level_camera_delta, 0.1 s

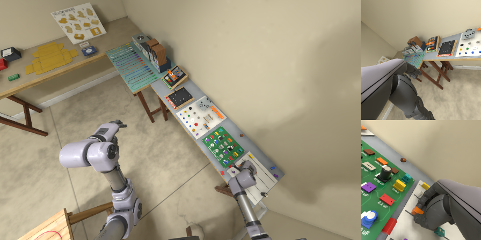R 417 883 69, 0 100 0, 81 0 58, 8, tips 15 35 124, 21 58 125, 5 58 125, -11 40 61, -27 38 56. L -290 556 178, -7 100 6, -5 5 -100, 96, tips 15 12 123, 26 -105 124, 5 -106 125, -16 -106 122, -40 -102 103. Base. Head -6 64. Camera 930, 0 90 43, 100 0 0

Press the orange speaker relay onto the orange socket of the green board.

R499475507500500500492t502515495i499490497m500493497r500500498l500500499 Lt500500500l500500500 B500500500
